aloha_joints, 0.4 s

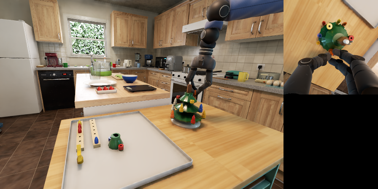R joints 128 61 -130 120 -72 10 133, 654 -410 169, 8 5 -100, 98 20 8, 0, tips 0 -9 176, 15 14 178, -15 3 175. Torso joints 663. Base. Camera 370 261 318, 69 -67 -26, -69 -72 3
[2.239, 1.064, -2.264, 2.089, -1.255, 0.183, 2.328, 0.00, 0.000, -0.009, 0.176, 0.015, 0.014, 0.178, -0.015, 0.003, 0.175, 0.663, 0.000, 0.000, 0.000]

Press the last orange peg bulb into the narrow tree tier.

[2.211, 1.068, -2.267, 2.090, -1.238, 0.159, 2.327, 0.00, 0.000, 0.009, 0.168, 0.015, -0.009, 0.167, -0.015, -0.005, 0.171, 0.663, 0.000, 0.000, 0.000]
